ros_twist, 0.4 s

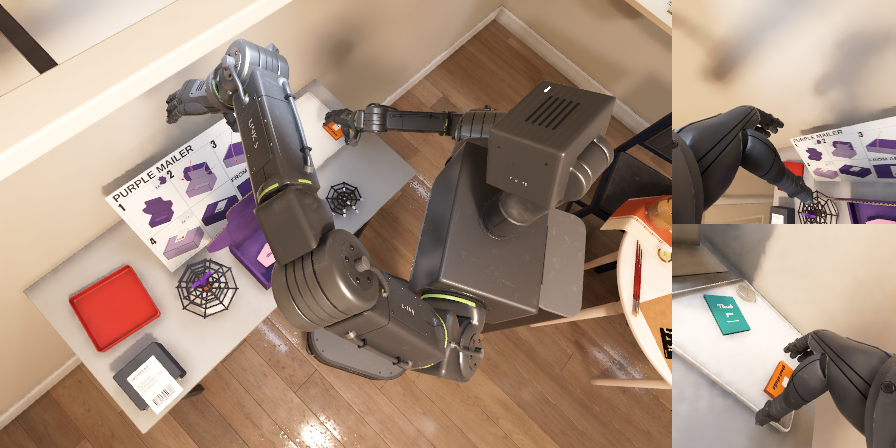R 370 -421 68, 4 -1 -100, 90 -43 4, 81, tips 12 -9 104, 18 87 105, 3 88 105, -11 88 102, -23 85 87. L 568 -31 567, 0 0 -100, -100 0 0, 81, tips 13 10 103, 18 -89 104, 3 -90 105, -11 -90 102, -24 -88 86. Base. Camera 326 328 1194, -4 -37 -93, -95 -28 15

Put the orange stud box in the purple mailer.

right_twist: {linear: {x: 0.026, y: -0.088, z: -0.022}, angular: {x: 0.03, y: 0.06, z: -0.09}}
right_gripper: {position: 0.081}
right_thumb: {thumb_x: 0.000, thumb_y: 0.000, thumb_z: 0.000}
right_index: {index_x: 0.000, index_y: 0.000, index_z: 0.000}
right_middle: {middle_x: 0.000, middle_y: 0.000, middle_z: 0.000}
right_ring: {ring_x: 0.000, ring_y: 0.000, ring_z: 0.000}
right_little: {little_x: 0.000, little_y: 0.000, little_z: 0.000}
left_twist: {linear: {x: 0.000, y: 0.000, z: 0.000}, angular: {x: 0.00, y: 0.00, z: 0.00}}
left_gripper: {position: 0.081}
left_thumb: {thumb_x: 0.000, thumb_y: 0.000, thumb_z: 0.000}
left_index: {index_x: 0.000, index_y: 0.000, index_z: 0.000}
left_middle: {middle_x: 0.000, middle_y: 0.000, middle_z: 0.000}
left_ring: {ring_x: 0.000, ring_y: 0.000, ring_z: 0.000}
left_little: {little_x: 0.000, little_y: 0.000, little_z: 0.000}
cmd_vel: {linear: {x: 0.000, y: 0.000}, angular: {z: 0.000}}
